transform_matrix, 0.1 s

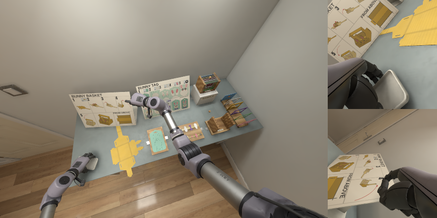R 679 63 230, 52 19 -83, 36 83 42, 0, tips 32 78 94, 26 110 121, 5 40 64, -11 37 59, -27 36 54. L 402 470 23, 5 15 -99, -93 38 1, 71, tips 15 -8 124, 25 -93 126, 5 -94 125, -15 -89 121, -37 -88 109. Base. Camera 223 -18 879, 47 -13 -87, -27 -96 0
right matrix: -0.771 0.361 0.524 0.679 0.522 0.831 0.195 0.063 -0.365 0.424 -0.829 0.230; gripper: 0.000; thumb: 0.032 0.078 0.094; index: 0.026 0.110 0.121; middle: 0.005 0.040 0.064; ring: -0.011 0.037 0.059; little: -0.027 0.036 0.054
left matrix: -0.374 -0.926 0.048 0.402 -0.914 0.377 0.151 0.470 -0.158 0.013 -0.987 0.023; gripper: 0.071; thumb: 0.015 -0.008 0.124; index: 0.025 -0.093 0.126; middle: 0.005 -0.094 0.125; ring: -0.015 -0.089 0.121; little: -0.037 -0.088 0.109
base: 0.000 0.000 0.000

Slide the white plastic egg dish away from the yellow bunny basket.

right matrix: -0.771 0.362 0.524 0.679 0.522 0.831 0.195 0.063 -0.365 0.424 -0.829 0.230; little: -0.027 0.036 0.055
left matrix: -0.374 -0.926 0.045 0.401 -0.914 0.376 0.152 0.470 -0.158 0.016 -0.987 0.018; gripper: 0.056; thumb: 0.015 -0.021 0.124; index: 0.024 -0.085 0.126; middle: 0.005 -0.090 0.125; ring: -0.015 -0.088 0.121; little: -0.036 -0.088 0.110
